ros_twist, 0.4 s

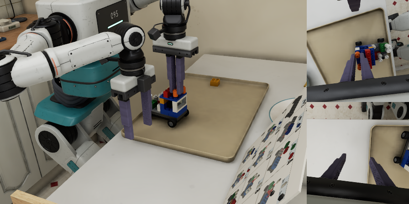R 361 -292 837, 0 0 -100, 20 98 0, 72. L 409 -114 881, 0 0 -100, -98 20 0, 14. Base. Camera 744 -976 1310, -39 80 -45, 91 40 -7

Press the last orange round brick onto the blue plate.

right_twist: {linear: {x: 0.000, y: 0.000, z: 0.000}, angular: {x: 0.00, y: 0.00, z: 0.00}}
right_gripper: {position: 0.072}
left_twist: {linear: {x: 0.001, y: -0.001, z: -0.012}, angular: {x: 0.00, y: 0.00, z: 0.00}}
left_gripper: {position: 0.000}
cmd_vel: {linear: {x: 0.000, y: 0.000}, angular: {z: 0.000}}
